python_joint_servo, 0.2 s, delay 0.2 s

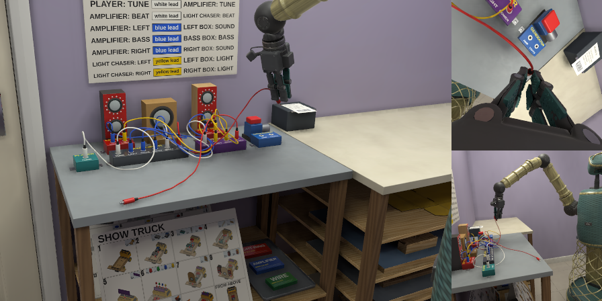R joints 152 13 -10 91 -29 -60 1, 747 -504 186, -5 -31 -95, -2 -95 31, 10. Torso joints 525. Base. Camera 131 739 503, 51 -79 -34, -83 -55 3
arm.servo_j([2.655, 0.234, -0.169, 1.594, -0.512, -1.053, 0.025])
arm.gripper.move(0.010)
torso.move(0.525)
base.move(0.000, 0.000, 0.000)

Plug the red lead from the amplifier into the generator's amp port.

arm.servo_j([2.674, 0.256, -0.195, 1.628, -0.473, -0.845, 0.212])
arm.gripper.move(0.006)
